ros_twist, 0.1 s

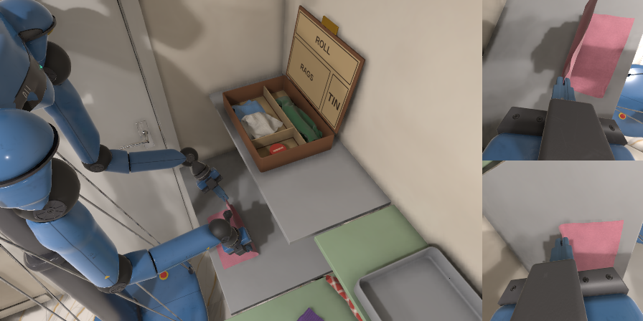R 465 -147 87, 40 6 -91, -92 3 -40, 2. L 458 88 94, 40 -51 -76, -92 -22 -34, 2. Base. Camera 303 -669 1196, 20 63 -75, 93 -36 -5

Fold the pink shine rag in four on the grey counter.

right_twist: {linear: {x: -0.090, y: -0.015, z: -0.028}, angular: {x: 0.00, y: -0.15, z: 0.01}}
right_gripper: {position: 0.000}
left_twist: {linear: {x: -0.085, y: -0.014, z: -0.034}, angular: {x: -0.04, y: -0.10, z: 0.08}}
left_gripper: {position: 0.006}
cmd_vel: {linear: {x: 0.000, y: 0.000}, angular: {z: 0.00}}
